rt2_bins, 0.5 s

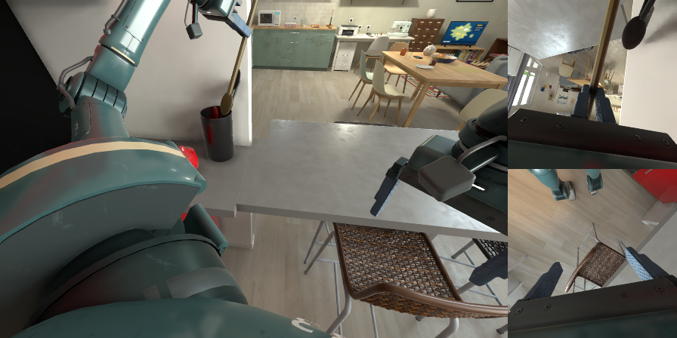R 348 54 1174, 0 0 -100, 0 100 0, 110. L 451 606 1346, 81 6 -58, -7 100 1, 13. Camera 80 68 1413, 46 61 -64, 80 -60 0

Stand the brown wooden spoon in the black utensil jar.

0 128 128 128 128 128 128 0 96 201 137 132 83 224 255
